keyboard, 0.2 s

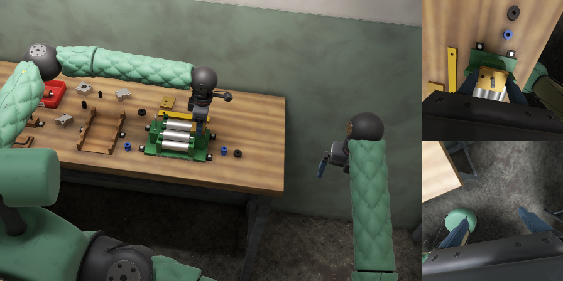R 429 993 731, 0 100 0, 97 0 -25, 110. L 29 1117 1028, 0 100 0, -12 0 -99, 58. Base. Camera 1228, 4 76 65, 100 -6 0

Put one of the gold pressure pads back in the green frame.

L> f12 x10
